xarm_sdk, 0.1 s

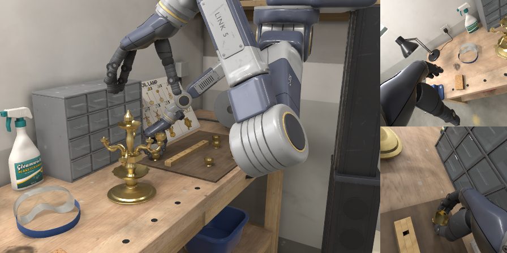R 560 -248 38, 0 0 -100, 89 47 0, 28, tips 14 23 124, 24 66 126, 6 66 125, -10 40 62, -20 39 56. L 322 373 413, 0 0 -100, -100 0 0, 96, tips 15 12 123, 21 -106 124, 4 -106 125, -13 -107 122, -28 -104 102. Base. Camera 47 1016 536, 27 -92 -28, -96 -28 0
right.set_servo_cartesian([560.5, -248.0, 38.2, 180.0, -0.1, 117.7])
right.set_gripper_position(246)
right.move_thumb(14.4, 23.0, 124.3)
right.move_index(24.4, 65.9, 125.6)
right.move_middle(6.2, 65.6, 125.0)
right.move_ring(-9.6, 39.8, 62.2)
right.move_little(-20.5, 39.3, 56.1)
left.set_servo_cartesian([321.6, 373.0, 413.4, 179.9, -0.1, -90.0])
left.set_gripper_position(850)
left.move_thumb(15.0, 12.0, 123.1)
left.move_index(21.1, -105.7, 124.2)
left.move_middle(4.0, -106.2, 125.3)
left.move_ring(-12.5, -106.9, 121.5)
left.move_little(-28.1, -104.4, 102.2)
base.move(0.0, 0.0, 0.0)

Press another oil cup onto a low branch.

right.set_servo_cartesian([560.7, -248.2, 41.5, 179.9, -0.1, 117.7])
right.set_gripper_position(113)
right.move_thumb(16.5, 38.7, 121.1)
right.move_index(22.5, 56.7, 123.0)
right.move_middle(6.2, 60.3, 123.1)
right.move_ring(-9.5, 39.8, 59.2)
right.move_little(-20.2, 39.3, 54.5)
left.set_servo_cartesian([321.8, 372.8, 413.5, 179.9, -0.1, -90.0])
base.move(-0.1, 0.1, 0.0)
